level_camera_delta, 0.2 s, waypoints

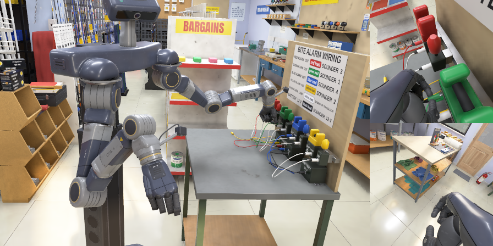R -6 477 669, 25 97 8, 32 0 -95, 8, tips 17 30 106, 18 63 108, 7 44 74, -10 40 66, -21 39 60. L 519 541 1567, 38 89 -25, 11 -31 -95, 0, tips 19 -36 106, 19 -56 108, 7 -45 63, -10 -43 56, -22 -42 51. Base. Camera 661, 2 33 94, 100 -5 0

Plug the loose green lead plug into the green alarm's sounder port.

R501500500500500500501t500500500i500501500m500500500r500500500l501500499 L511498500500498501501t503482490i504518487m500500500r500500500l500500500 B500500500
